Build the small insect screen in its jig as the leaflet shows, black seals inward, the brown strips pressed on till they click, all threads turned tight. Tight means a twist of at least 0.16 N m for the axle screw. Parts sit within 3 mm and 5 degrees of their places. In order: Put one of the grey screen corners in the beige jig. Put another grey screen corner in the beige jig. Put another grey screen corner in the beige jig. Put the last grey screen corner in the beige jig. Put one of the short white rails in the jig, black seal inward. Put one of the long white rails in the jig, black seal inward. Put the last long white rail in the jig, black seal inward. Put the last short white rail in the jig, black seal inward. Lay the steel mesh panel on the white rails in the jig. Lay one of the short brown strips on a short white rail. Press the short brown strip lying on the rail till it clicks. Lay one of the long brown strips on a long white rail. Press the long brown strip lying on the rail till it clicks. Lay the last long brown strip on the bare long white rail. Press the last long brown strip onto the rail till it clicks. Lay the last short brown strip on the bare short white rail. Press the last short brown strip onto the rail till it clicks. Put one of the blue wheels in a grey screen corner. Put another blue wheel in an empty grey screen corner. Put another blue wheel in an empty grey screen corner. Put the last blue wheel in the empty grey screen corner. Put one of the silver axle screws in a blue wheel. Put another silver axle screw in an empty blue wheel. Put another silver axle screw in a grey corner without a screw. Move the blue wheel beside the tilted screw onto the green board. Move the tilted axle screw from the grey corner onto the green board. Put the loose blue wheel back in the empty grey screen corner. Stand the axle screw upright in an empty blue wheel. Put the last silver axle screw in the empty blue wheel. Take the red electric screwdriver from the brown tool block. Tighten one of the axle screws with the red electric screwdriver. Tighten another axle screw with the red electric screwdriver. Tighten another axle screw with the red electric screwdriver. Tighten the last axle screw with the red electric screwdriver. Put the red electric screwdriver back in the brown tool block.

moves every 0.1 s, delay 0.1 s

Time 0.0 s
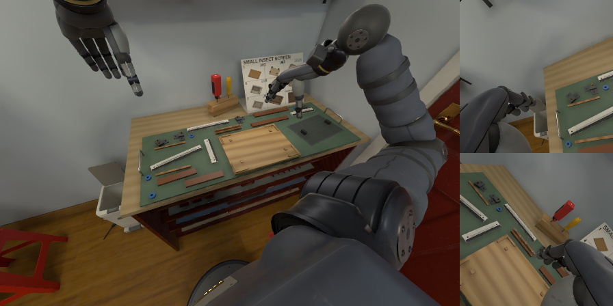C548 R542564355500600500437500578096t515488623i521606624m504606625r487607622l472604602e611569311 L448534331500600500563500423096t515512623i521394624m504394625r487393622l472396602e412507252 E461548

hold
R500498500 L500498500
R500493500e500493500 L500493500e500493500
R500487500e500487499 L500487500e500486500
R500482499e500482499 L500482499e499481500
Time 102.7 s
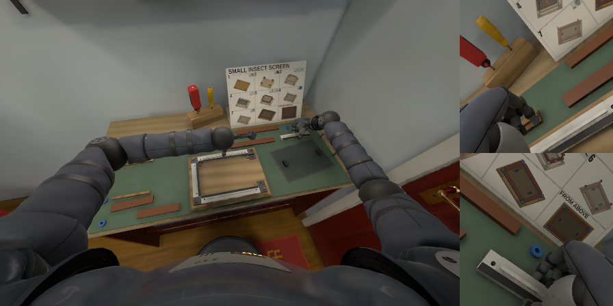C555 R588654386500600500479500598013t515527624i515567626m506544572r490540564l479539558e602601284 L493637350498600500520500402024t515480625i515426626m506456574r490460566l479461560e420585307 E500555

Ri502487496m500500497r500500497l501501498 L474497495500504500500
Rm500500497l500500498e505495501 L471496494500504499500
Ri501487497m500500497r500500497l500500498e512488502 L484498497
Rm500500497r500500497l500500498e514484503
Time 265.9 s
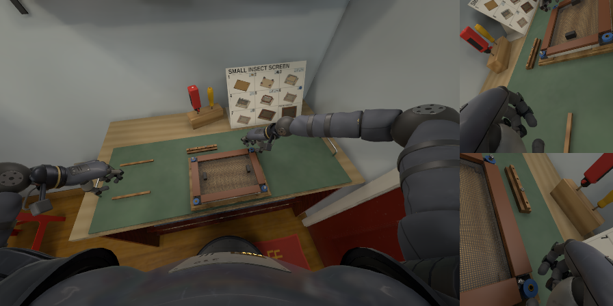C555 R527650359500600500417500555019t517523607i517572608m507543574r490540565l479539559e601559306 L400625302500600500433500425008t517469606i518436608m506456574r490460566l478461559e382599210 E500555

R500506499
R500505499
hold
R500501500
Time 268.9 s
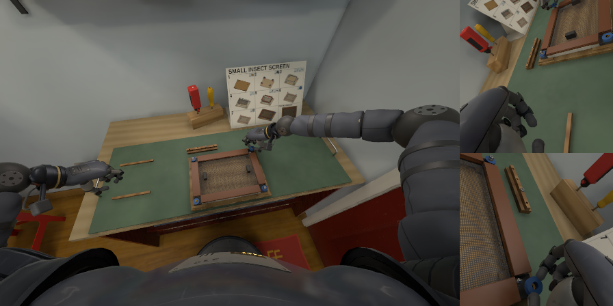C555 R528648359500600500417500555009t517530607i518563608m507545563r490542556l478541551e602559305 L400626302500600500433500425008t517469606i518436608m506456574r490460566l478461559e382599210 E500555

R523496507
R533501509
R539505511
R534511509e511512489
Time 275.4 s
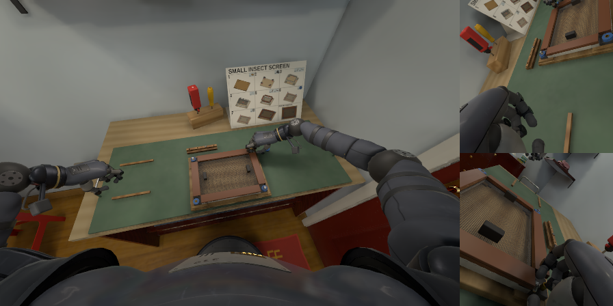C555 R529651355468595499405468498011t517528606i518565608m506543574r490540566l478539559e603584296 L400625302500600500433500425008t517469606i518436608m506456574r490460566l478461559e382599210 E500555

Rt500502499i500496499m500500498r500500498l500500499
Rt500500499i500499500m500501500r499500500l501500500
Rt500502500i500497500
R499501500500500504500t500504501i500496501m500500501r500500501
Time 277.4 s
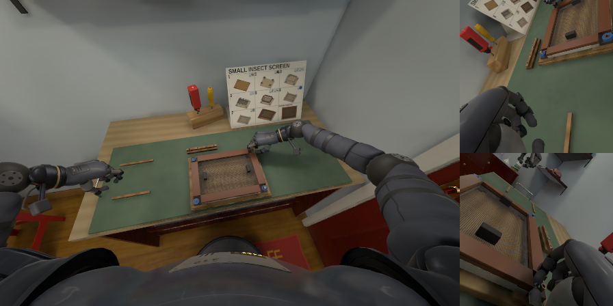C555 R529650355461592499408461498001t518534606i519556609m507543568r490541561l479540556e603587295 L400625302500600500433500425008t517469606i518436608m506456574r490460566l478461559e382599210 E500555

R503492501
R502494500
hold
hold
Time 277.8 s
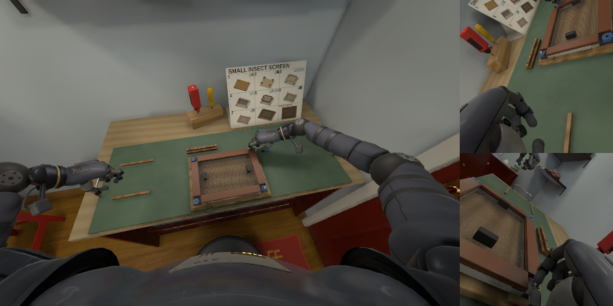C555 R530648356461592499408461498001t518534606i519556609m507543568r490541561l479540556e604586295 L400625302500600500433500425008t517469606i518436608m506456574r490460566l478461559e382599210 E500555

hold
R505498499500500498500
R512496496500500496500
R520497493500501493500e516485495
R526499491500502490500
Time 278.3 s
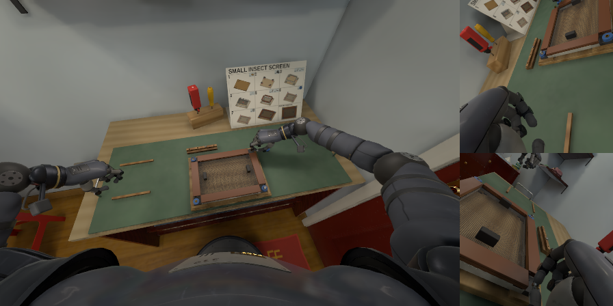C555 R532647355463593499407463498001t518534606i519556609m507543568r490541561l479540556e606584294 L400625302500600500433500425008t517469606i518436608m506456574r490460566l478461559e382599210 E500555

R533500489500502488500
R536503488500501487500
R531507490500501489500
R522511493499501491500
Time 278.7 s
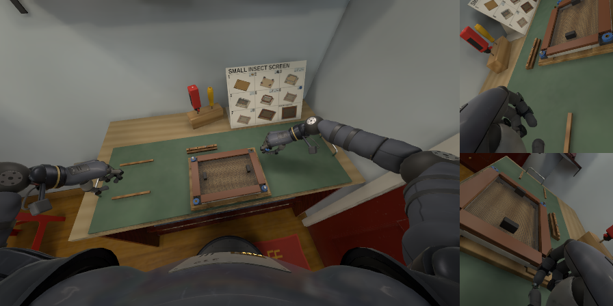C555 R548648350482598501402482501001t518534606i519556609m507543568r490541561l479540556e616576288 L400625302500600500433500425008t517469606i518436608m506456574r490460566l478461559e382599210 E500555

R513514496499501492500e501495501
R506515498500501494500
R502513499500500496500
R501511499
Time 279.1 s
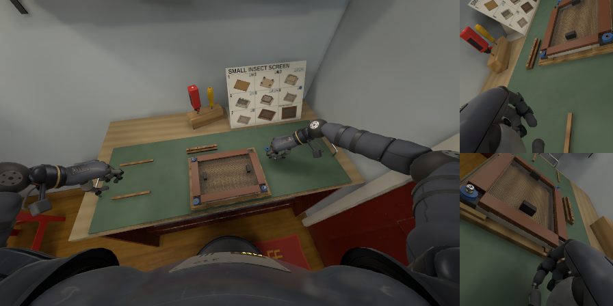C555 R554654348492600500400492502001t518534606i519556609m507543568r490541561l479540556e616575289 L400625302500600500433500425008t517469606i518436608m506456574r490460566l478461559e382599210 E500555

R500509500
R500507500
hold
R500501500
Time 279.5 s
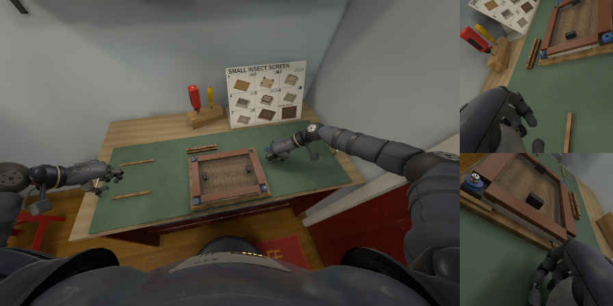C555 R554658348493600500400493502001t518534606i519556609m507543568r490541561l479540556e615577289 L400625302500600500433500425008t517469606i518436608m506456574r490460566l478461559e382599210 E500555

hold
hold
Rt500501499i500497498l500500499
Rt500501500i500499500l500500499
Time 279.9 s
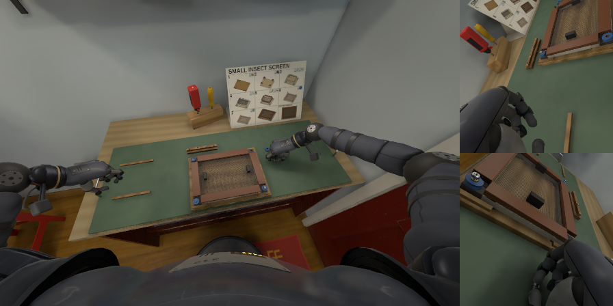C555 R554658348493600500400493502001t518534606i519556609m507543568r490541561l479541556e615577289 L400625302500600500433500425008t517469606i518436608m506456574r490460566l478461559e382599210 E500555

Rt500499500i500501500l500500501
Rt500498500i500502500l500500501
Rt500496500i500504500
Rt500492501i499510500m500500502r500500502l500499501
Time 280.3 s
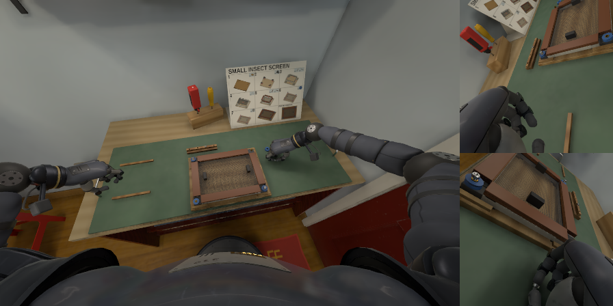C555 R554658348493600500400493502003t518532606i519558609m507543568r490541561l479541556e615577289 L400625302500600500433500425008t517469606i518436608m506456574r490460566l478461559e382599210 E500555

Rt500496500i499509499m500500504l500499502
Rm500500504r500500502l500499503
Ri499501499m500500503r500500502l500500502
Rr500500502
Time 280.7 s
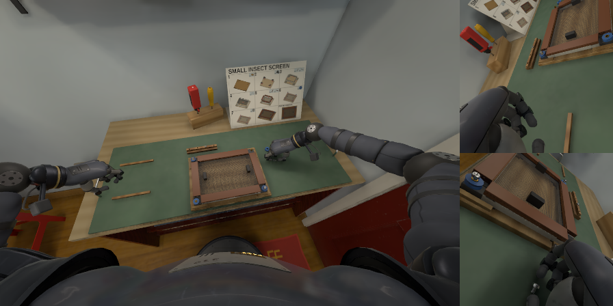C555 R554658348493600500400493502013t518527607i518567608m507543572r490541563l478539558e615577289 L400625302500600500433500425008t517469606i518436608m506456574r490460566l478461559e382599210 E500555

R500499500m500500501l501500501
R500496500r500499502
R500492500
R500489500
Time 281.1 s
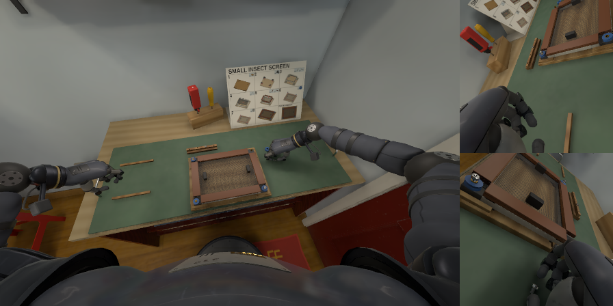C555 R554656348493600500400493502012t518527606i517567607m507543574r490540566l479539559e616576289 L400625302500600500433500425008t517469606i518436608m506456574r490460566l478461559e382599210 E500555

R500488500
R500492500
hold
hold
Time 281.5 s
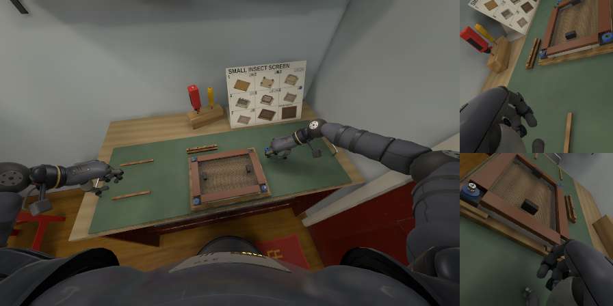C555 R554653348493600500400493502012t518527606i517567607m507543574r490540566l479539559e617575288 L400625302500600500433500425008t517469606i518436608m506456574r490460566l478461559e382599210 E500555

R498483506500503499500t499496500i499504500
R494468514500506498500t499494500i499505500e501481507
R489475528500508497500e489485518
R486494539499509497500i500502500e476497525
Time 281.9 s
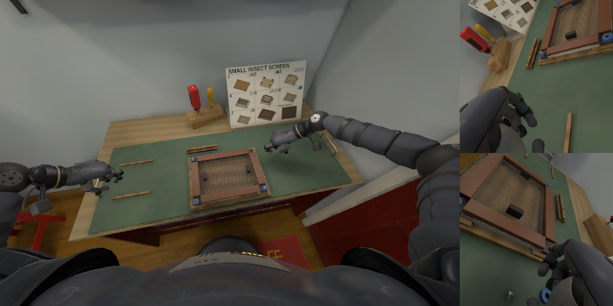C555 R552644353495600501400495508018t517523606i517571608m507543574r490540566l479539559e617571290 L400625302500600500433500425008t517469606i518436608m506456574r490460566l478461559e382599211 E500555

R488513534499509497500
R492523521500508497500m500500501
R497518509
hold
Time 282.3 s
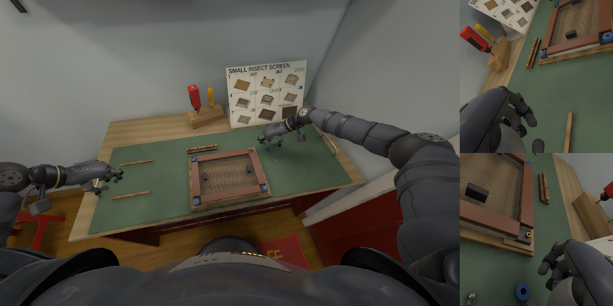C555 R548650365500600499402500520020t517522606i517572608m507543574r490540566l479539559e606573298 L400625302500600500433500425008t517469606i518436608m506456574r490460566l478461559e382599210 E500555

hold
hold
R499509500
R499516499
